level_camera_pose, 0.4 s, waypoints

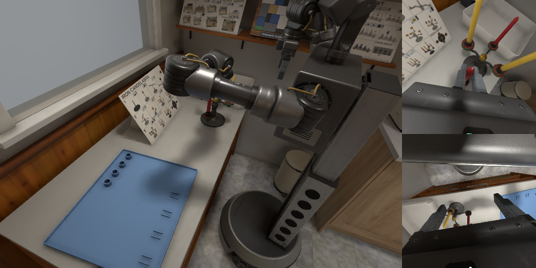R 344 304 788, 0 100 0, -30 0 -95, 110. L 89 499 948, -12 71 69, 98 0 17, 14. Base. Camera 766, 5 64 77, 100 -8 0
R586576447500600500470500405110 L522625487488571569598500517014 B500500500

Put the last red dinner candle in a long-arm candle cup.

R586576447501600500469500405110 L522626487488571569598500518007
